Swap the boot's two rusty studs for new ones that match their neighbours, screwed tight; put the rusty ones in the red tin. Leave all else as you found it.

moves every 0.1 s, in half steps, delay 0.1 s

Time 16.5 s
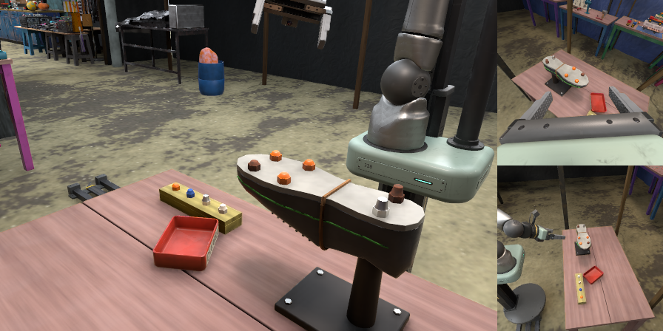C524 R518520431482554418402480508110e610457502

hold
B500495500
B500483500
B499471500
B499469500
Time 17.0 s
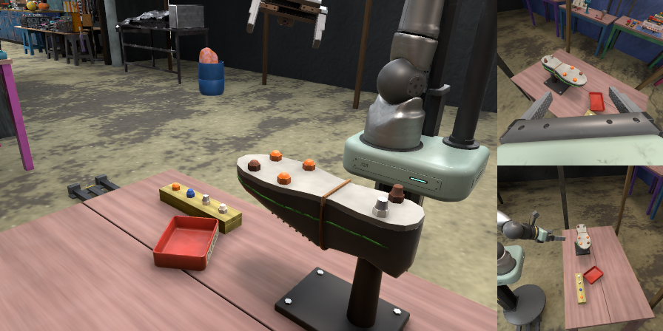C524 R513520435482554418402480508110e605457507

B500479500
hold
hold
hold
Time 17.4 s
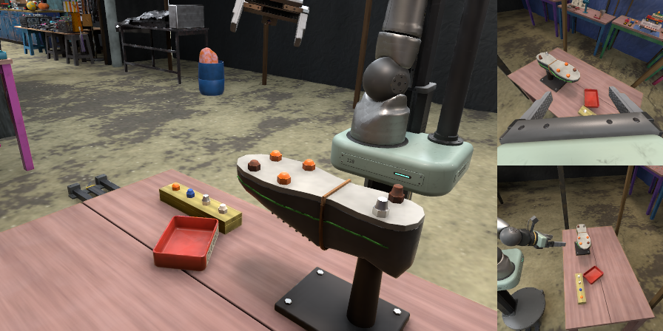C524 R509520439483554418402480508110e601457510

hold
hold
hold
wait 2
R498500494501498497500
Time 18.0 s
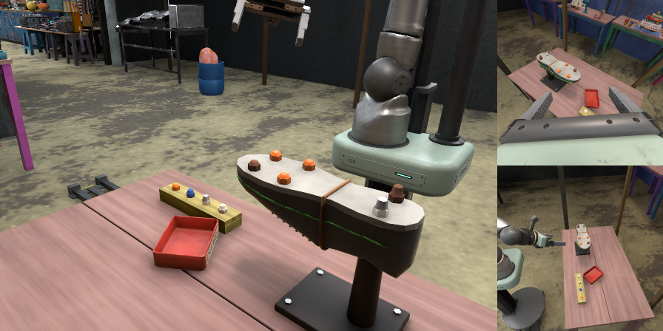C524 R509520439482554418402480508110e601457510

R495502487503494497500
R489504479506492493500
R485506470509488492500
R483510460513486490500
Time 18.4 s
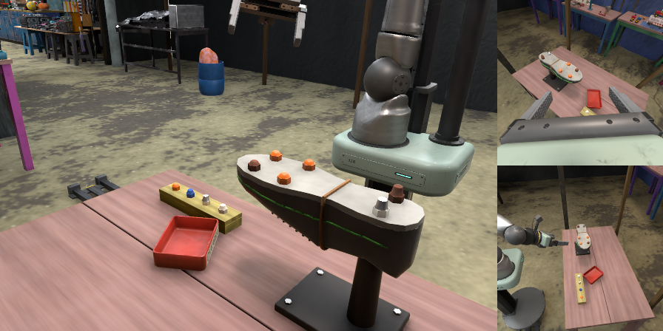C524 R507520434490558419401485501110e594457508

R480518452516484487500
R479524446521482487500
R477532440525482487500e423512448
R481540436530484489500e429518430
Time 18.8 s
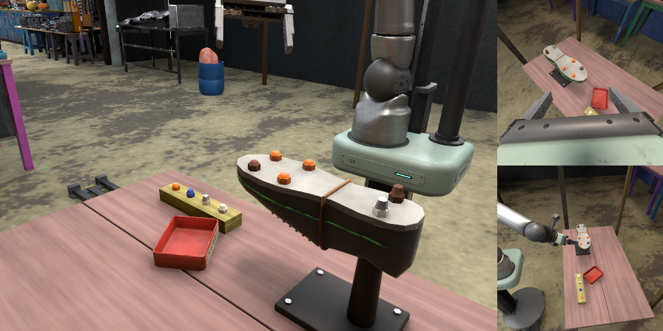C524 R502526422508572431401497485110e578458500

R485550424538482492500e431524410
R486556421541484495500e441532403
R492554430541488500500e455538404
R495554428541488504500e468542400
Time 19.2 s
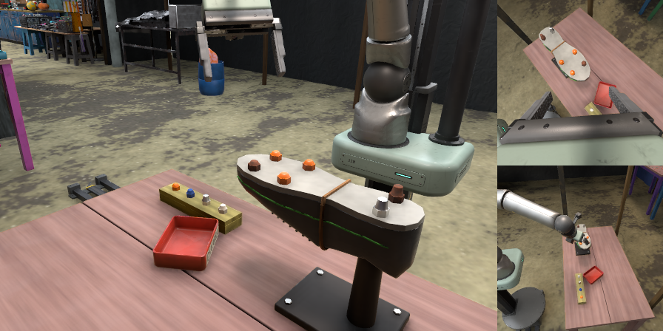C524 R499537407517588455403506475110e565465479

R502552428541490509500e482544401
R506546432538492512500e495546407
R510538437535494516500
R511532445531494517500
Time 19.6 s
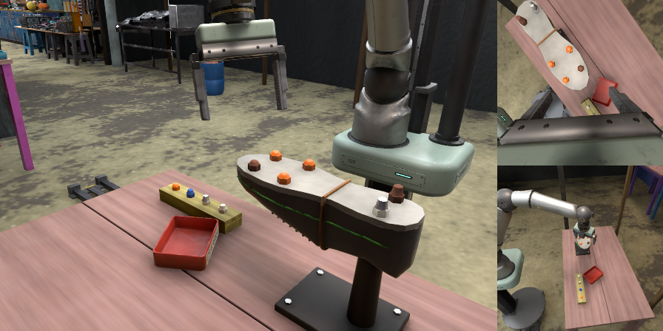C524 R500547392511598484405506471110e563475458

R513524453524496516500
R512518462519496514500
R510512472513498510500
R506508484507498506500
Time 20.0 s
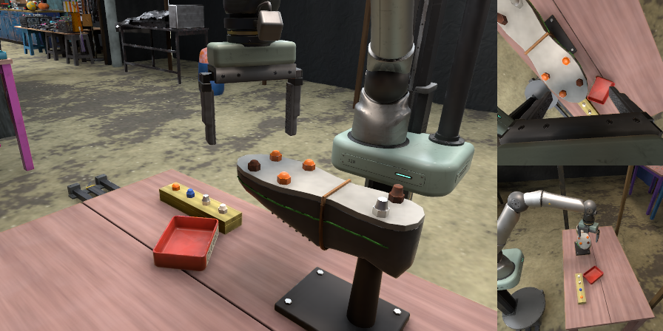C524 R503551383501600499405501468110e565482448

hold
hold
hold
R500500500500500500460
R500500500500500500460
